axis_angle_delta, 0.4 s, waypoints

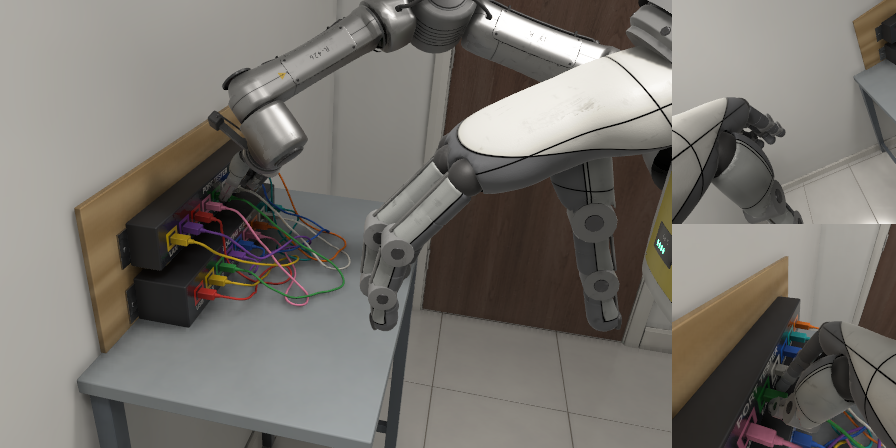R 794 -250 146, 56 -11 -82, -15 -99 3, 1, tips 17 39 134, 17 65 136, 7 48 67, -11 47 60. L 462 404 396, 0 0 -100, -100 0 0, 104, tips 9 10 133, 25 -112 135, 6 -113 135, -11 -113 131. Base. Camera 535 696 585, 6 -89 -46, -100 -8 4

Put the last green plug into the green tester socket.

right position: -1.5 1.2 2.3; gripper: 0.9; thumb: -0.1 -0.8 0.0; index: -0.1 0.6 0.0; middle: 0.0 -0.1 0.3; ring: 0.0 -0.1 0.3
left position: 0.0 0.0 0.0
